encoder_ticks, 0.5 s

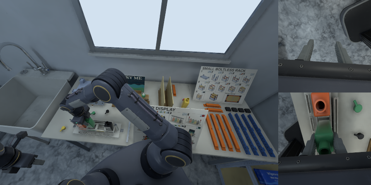R joints -43 68 -2 74 -15 53 -7, 440 158 128, 0 0 -100, 86 -51 0, 36. L joints 29 9 -7 122 -24 39 -48, 298 402 183, 0 0 -100, -50 -86 0, 50. Torso joints 592. Base. Head -25 52. Camera 41 -29 799, 56 -26 -79, -42 -91 0
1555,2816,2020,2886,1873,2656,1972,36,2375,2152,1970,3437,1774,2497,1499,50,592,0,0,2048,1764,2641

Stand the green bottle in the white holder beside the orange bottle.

1556,2825,2019,2885,1872,2648,1973,26,2375,2152,1970,3437,1774,2497,1500,50,592,0,0,2048,1766,2640
